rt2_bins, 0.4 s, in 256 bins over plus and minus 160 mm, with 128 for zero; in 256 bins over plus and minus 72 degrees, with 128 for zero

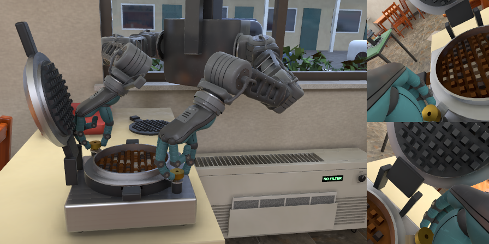R 696 14 967, 0 0 -100, 74 -68 1, 23, tips 15 26 124, 24 64 125, 6 64 125, -10 41 64. L 740 271 969, 0 0 -100, -84 54 0, 22, tips 14 -28 124, 24 -65 125, 6 -66 125, -10 -40 63. Base. Camera 1285 556 1261, -85 -43 -29, -45 89 2

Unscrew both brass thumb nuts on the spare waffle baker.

0 128 129 128 128 128 195 236 128 129 128 127 127 128 128 127 128 128 128 126 128 128 128 128 128 195 236 128 124 126 127 130 127 128 129 128 128 128 125 128 128 128
